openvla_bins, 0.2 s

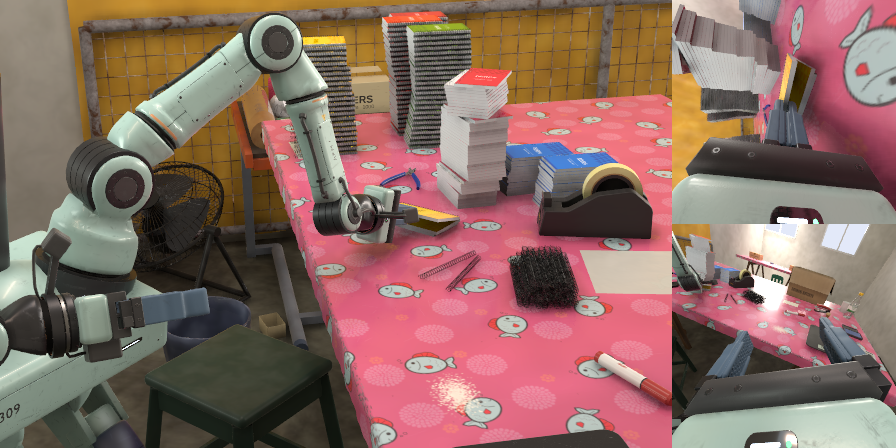R -173 90 1107, 89 -12 44, 43 -10 -90, 94. L 131 -19 1807, 58 -2 82, -16 98 14, 5. Camera 712, -2 -92 -38

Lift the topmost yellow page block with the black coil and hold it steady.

128 128 128 128 128 128 255 128 128 127 128 128 128 1
